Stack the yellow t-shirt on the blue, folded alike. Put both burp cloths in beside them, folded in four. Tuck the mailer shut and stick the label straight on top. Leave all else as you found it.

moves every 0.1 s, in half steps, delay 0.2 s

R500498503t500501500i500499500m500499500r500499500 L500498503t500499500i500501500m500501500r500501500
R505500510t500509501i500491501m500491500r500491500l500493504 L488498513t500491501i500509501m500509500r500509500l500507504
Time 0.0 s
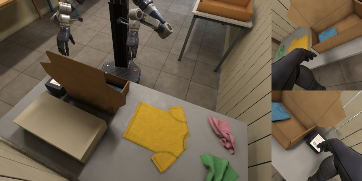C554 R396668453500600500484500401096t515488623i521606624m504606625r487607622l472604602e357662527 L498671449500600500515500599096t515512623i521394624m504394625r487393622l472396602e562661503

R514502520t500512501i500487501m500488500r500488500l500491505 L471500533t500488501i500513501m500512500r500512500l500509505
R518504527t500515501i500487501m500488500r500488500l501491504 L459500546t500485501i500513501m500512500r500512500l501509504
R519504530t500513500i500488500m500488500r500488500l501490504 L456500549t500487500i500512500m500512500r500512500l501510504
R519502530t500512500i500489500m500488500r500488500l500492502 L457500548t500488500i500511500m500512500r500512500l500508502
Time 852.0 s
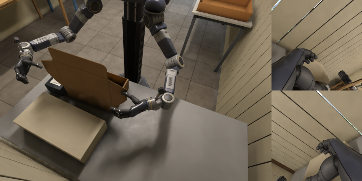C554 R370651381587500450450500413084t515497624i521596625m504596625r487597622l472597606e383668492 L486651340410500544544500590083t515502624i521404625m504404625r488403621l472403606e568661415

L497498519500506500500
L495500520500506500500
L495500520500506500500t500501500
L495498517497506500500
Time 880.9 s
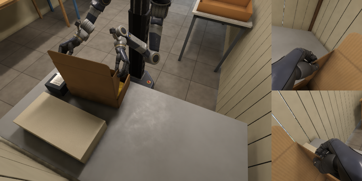C554 R409650404505550414400500495000t517550620i520566625m504564624r488564621l472586609e407673504 L478650384449550430419500559001t517438619i521420626m504423625r487427621l473413610e536679449

Rr500498500l500499500 Lr500499500
Rr500498500l500499500 Lr500502500
hold
hold
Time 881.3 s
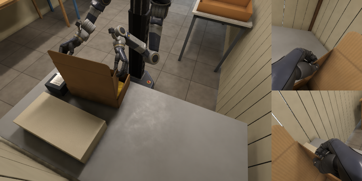C554 R410650404505550414400500495000t517550620i520567625m504564624r488561621l472584609e407673504 L477650384449550430419500559001t517438619i521420625m504423625r487427621l473413610e535679449

Lr500498500
hold
hold
Lt500488493r500501500
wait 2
R506502508 L501502511
R509506516 L502506518
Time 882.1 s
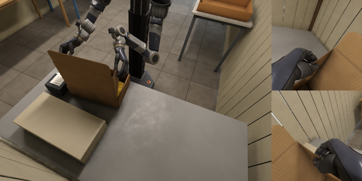C554 R410650404505550414400500495000t517550620i520567625m504564624r488561621l472584609e407673504 L477650384449550430419500559001t517438619i521420625m504423625r487426621l473413610e535679449

R510506519 L504508522
R510508519 L504508522
R511508518e501506514 L504510520
R509510516 L504512520
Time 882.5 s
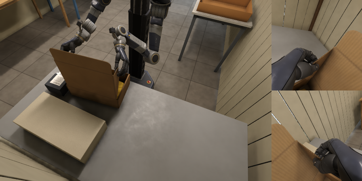C554 R411651407505550413400500495000t517550620i520567625m504564624r488561621l472584609e408676507 L478651387449550430419500559001t517438619i521420625m504423625r487426621l473413610e536681451

R508510518m500498500l500499500 L504512520
R509510516 L504512520
R508512515 L504514517
R508512515 L504514517
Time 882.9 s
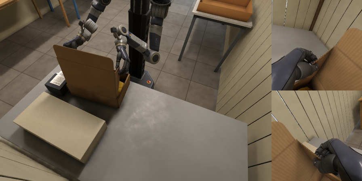C554 R412653411505550413400500495001t516550620i520567625m504564624r488561621l472583609e409678511 L479653391449550430419500559001t517438619i521420625m504423625r487426621l473413610e538683455

R509512516 L504514517e510508509
R509514516 L504516517
R508514515 L504516517
R509514514 L504516517
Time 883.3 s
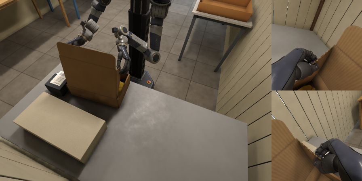C554 R413655415505549413400500495001t516550620i520566625m504564625r488561621l472583609e411681514 L480656395449549430419501559001t517438619i521420625m504423625r487426621l473413610e539685458

R509516514 L504518517
R508516515 L504518517
R508516512t501514493l500499500 L502518515
R508516512 L502518515t501487492i499512499r500499500
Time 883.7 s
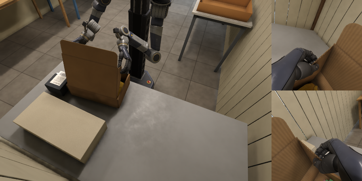C554 R414658418504549413400500495000t516550620i520566624m504564624r488561621l472583609e415683519 L481658398449550430419501559001t517438619i521420625m504424625r487426621l473413610e541687462

R508518512e511508521 L502518515
R508516509 L502518513
R505512507 L500512508r500501500
hold
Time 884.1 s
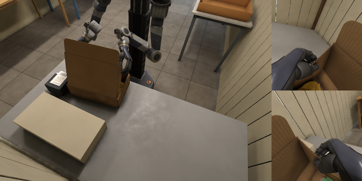C554 R415661420504549413400500495000t516550620i520566624m504564624r488561621l472582609e417685523 L482661401449549430419501559001t517438619i521420625m504424625r487426621l473413610e543688467

L499504501
hold
Lr500499500
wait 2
R506508503 L502508504
R506512505 L502512507
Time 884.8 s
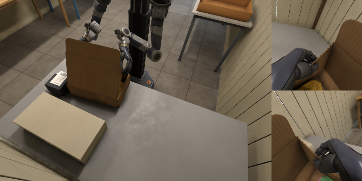C554 R415662421504549413400500495000t516550620i520566624m504564624r488561621l472582609e418686524 L482662401449550430419500559001t517438619i521420625m504424625r487426621l473413610e543689467

R507514507 L500514508
R506514505 L500516508
R506514505 L503516508
R506514505 L502514507
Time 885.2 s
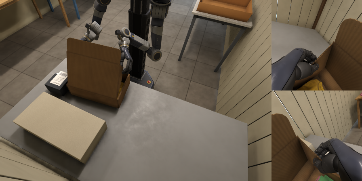C554 R416664422504549413400500495000t516550620i520566624m504564624r488561621l472582609e421687526 L483664403449550430419501559001t517438619i521420625m504424625r487426621l473413610e544690471

R507514507t502515492i500488497r500499500l500499500 L500514506
R509514508501500499500 L502516504
R509514508501502499500 L503516503501504501500
R507514507 L503516503
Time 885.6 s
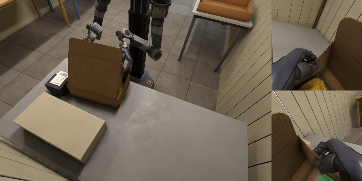C554 R416666424504549413400500495000t516550620i521566625m504564624r488560621l472581609e425689530 L483667404449550430419500559001t517437619i521420625m504424625r487426621l473413610e545691474

R509514508 L503516503501504499500
R508514509503502500500 L502514504501504499500
R509512508 L501514501501504501500
R510512507500502500500 L501514499501506501500
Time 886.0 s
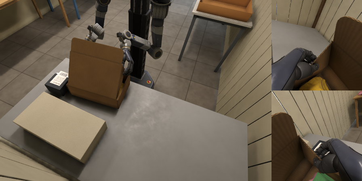C554 R417669426502550413400500498000t516550620i521566625m504564624r488560621l472581609e430691532 L484669404447550431421501561001t517437619i521420625m504424625r487426621l473413610e546692480

R509512508500502500500 L501514499
R509512508501502499500 L503514500503506500500
R509512508501502499500 L503514500
R509512505500502500500e520502510 L501512499501504501500
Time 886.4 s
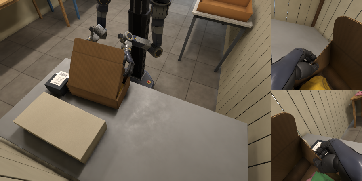C554 R418671427500550413400500500000t516550620i521567625m504564625r488560621l472581609e435692535 L485672404445550433423500563001t517437619i521420625m504424625r487426621l473413610e547692485

R509512505500502500500 L503514497500504500500
R507512507501502499500 L503514497500506500500t501487492m500504498r500501500
R509512505501502499500 L501514499
R509512505500502500500 L501514499503504500500
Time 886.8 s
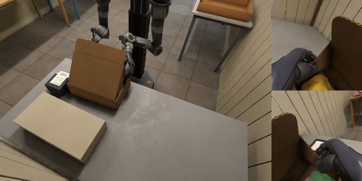C554 R419673429498550413400500502000t516550620i521566625m504564625r488560621l472581609e441692537 L485674403443549434424501565000t517437619i521420625m504424625r487426621l473413610e548692491

R509512505500502500500 L501514499503504500500
R509510505503502500500e529500507 L503512500501504501500
R507508504e507500504 Lt501486492r500499500
Re503500503
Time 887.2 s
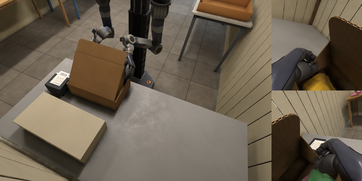C554 R420675429496550413400500504000t516550620i521566625m504564625r488560621l472581609e450692539 L486676403442550435425500567000t517437619i521420625m504424624r488427621l473413610e548692495

hold
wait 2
L500504500t501493496i500506500m500502500r500501500
Lt500501500i500501500m500501500r500501500
L500502500501502499500i500499500m500499500r500498500l500498500
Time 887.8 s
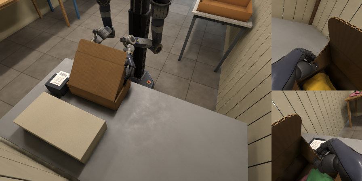C554 R420676430496550414400500504000t516550620i521567625m504564625r488560621l472581609e451692539 L486676403442550435425500567000t516437619i521420625m504423624r488426621l473413610e548692496

Lt499503500i500497500m500497500r500496500l500497499
Lt499504500i500496500m500496500r500495500l500496499
Lt499516502i500493500m500491500r500492500l500493498
Lt500530505i500486500m500482501r500485500l500488495
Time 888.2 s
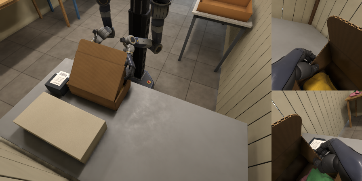C554 R420676430496550414400500504000t516550620i521567625m504564625r488560621l472581609e451692539 L486677403442550436426500567007t516440619i521416625m504420624r488423621l472410609e548692495

Lt499545505i500479498m500476500r500481500l500491496
Lt499537503i500486499m500481499r500487500l500493496
Rt502516491l500499500 Lt499524500i500495499m500496499r500495500l499496498
Li500504501m500506500r500502500l500498499
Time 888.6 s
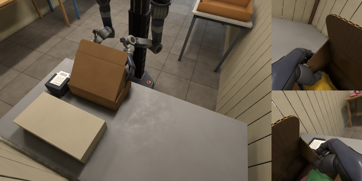C554 R421676430496550414400500504000t516550620i521566625m504564625r488560621l472581609e451692539 L486677403442550436426500567073t515483625i521394624m504395625r487403622l472399604e548692496

Lm500509501r500505500l500501501
Lt500502500i500503500m500508501r500506500l500504502
Li500501498m500507500r500506500l500505502
Li501499498m500507500r500505500l500505502
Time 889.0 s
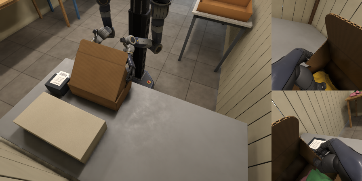C554 R421676430496550414400500504000t516550620i521566625m504564625r487560621l472580609e451692539 L486677403442550436426500567075t515493624i521402627m504403625r487407622l472399604e548692496

Lm500506500l500504502
Li500501500m500506500l500504502
Li500504501m500505500l500504502
Li500506501m500505500l501505502
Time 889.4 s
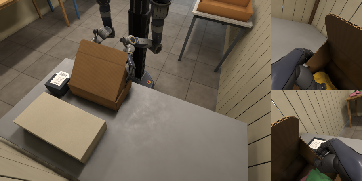C554 R421676430496550414400500504000t516550620i521566625m504564625r487560621l472580609e451692539 L486677403442550436426500567073t515494624i521402625m504409625r488412622l472405607e548692496

Li500506500
Li500507500m500504500
hold
Li500505500
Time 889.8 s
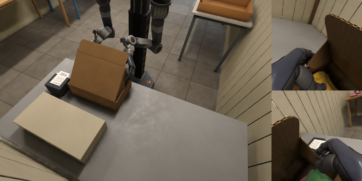C554 R421676430496550414400500504000t516550620i521566625m504564625r487560621l472580609e451692539 L486677403442550436426500567068t515494624i521409625m504412626r488412622l473410609e548692496

Lm500501499
Li500504500m500500499
L501500501i500504500m500498500
hold
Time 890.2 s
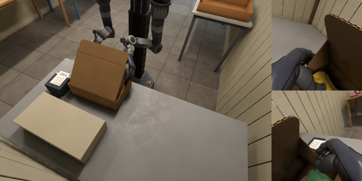C554 R421676430496550414400500504000t516550620i521566625m504564625r487560621l472580609e451692539 L486677403442550436426500567066t515494624i521411625m504414625r488412622l473410609e548692496

hold
L501498501i499504500
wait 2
L501500501i500503500
Rt503516491i499488497m501498500l500499500 L507496507
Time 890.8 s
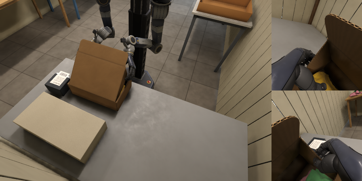C554 R421676430496550414400500504000t516550620i521566625m504564625r487560621l472580609e451692539 L486677403442550436426500567066t515494624i520413625m504412625r488412622l473410609e548692496

L518488516
L524482524
L527480524i501502500
L527480524
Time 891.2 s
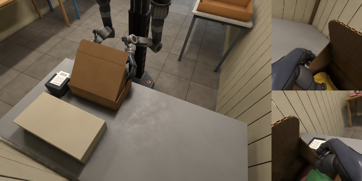C554 R421676430496550414400500504000t517550620i521566625m505564625r487560621l472580609e451692539 L490674406442550436426500567065t515494624i521414625m504412625r488412622l473410609e548692501

L525480523i500499500
L519484517i500498500
L510492509
L503498503
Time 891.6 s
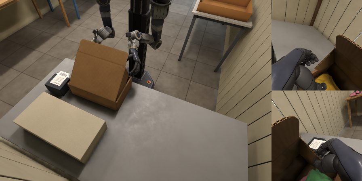C554 R421676430496550414400500504000t517550620i521566625m505564625r487560621l472580609e451692539 L494671410442550436426500567065t515493624i521414625m504412625r488412622l473410609e548690508

hold
hold
hold
R500500503499500499500
L499500501 B500499502
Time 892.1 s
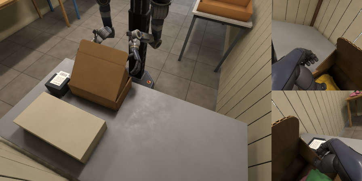C554 R421676430496550414400500504000t517550620i521566625m505564625r487560621l472580609e451692539 L495670410442550436426500567066t515493624i521413625m504412625r488412622l473410609e548690509

R497500503500502500500t503517490m500497499l500499500 L496500499499502501500 B499499504
R495500506 L493498499500504500500 B499498506
R493500507500504500500e501500501 L492498500500504500500 B499497508
R492498509e497500500 L489498498500504500500 B499496510
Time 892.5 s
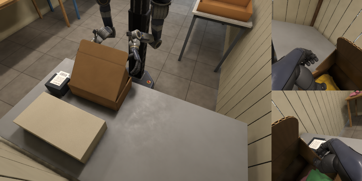C554 R421676430496550413400500504000t517550620i521566625m505564625r487560621l472579609e453692540 L495671410442550436426500568066t515493624i521413625m504412625r488412622l473410609e548690509

R489498509500504500500e506500503 L484500497500504500500 B498496512
R488500511500506500500t502514492i499490497m500499499l500499500 L484498497500506500500 B498496514
R486500512500506500500t502512494i499491498m500499500r500500501 L484498497500506500500 B498495515
R485500514499506499500t502514493i500490498 L481500494500506500500 B498494516
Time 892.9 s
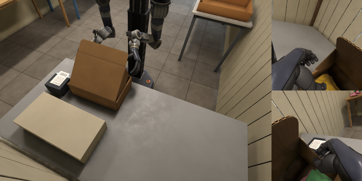C554 R421676430496550414400499504000t517550620i520566625m505564625r487560621l472579609e452692539 L495670410442550436426500568066t515493624i521413625m504412625r488412622l473410609e547691508

R484500515499508499500t502516491i500489497m500497499l500499500 L478500494500508500500 B497494518
R481500515501508499500t502518490i500488497r500502500 L477498496500508500500 B497494520
R482500517501508499500r500501500l500498500 L476498494500508500500 B497493520
R482500517500508500500t502515492i499490497m500498500r500499499 L474498493500510500500 B497492521
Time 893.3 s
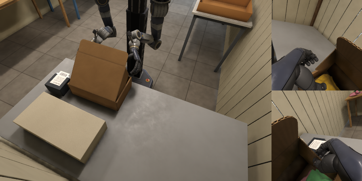C554 R421676430496550414400500505000t517550621i520565625m505564625r487561622l472577609e453691540 L495670410442550436426500567066t515493624i521413625m504412625r488412622l473410609e547692508

R481500515500508500500t501513494i499491498m500499500r500498499 L474500493500510500500 B497492522
R480500517500510500500t502515492i500490497m500498499r500498499l501499500 L474500493500510500500 B497493523
R480500517500510500500t502517490i500489497r500498499l501498500 L474498493500510500500 B497493523
R480500517500510500500t502519489i500488496m500497499 L474498493500508500500 B497492523
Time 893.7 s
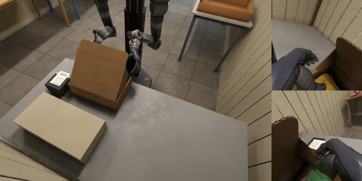C554 R420676430496550414400500504000t517550621i520565625m505564625r487560621l472576609e453691540 L494671410441550437427500568066t515493624i521413625m504412625r488412622l473410609e547692507

R480500517500508500500l500499500 L473500492500508500500 B497492524
R480500517500508500500t501512494i500492498m500499500 L471498493499510501500 B497492524
R481500518500510500500t502514493i500491498l500499500 L473498494499510501500 B497492523
R482500517500508500500t501511494i500492498r501500500 L474498493499510499500 B497492522
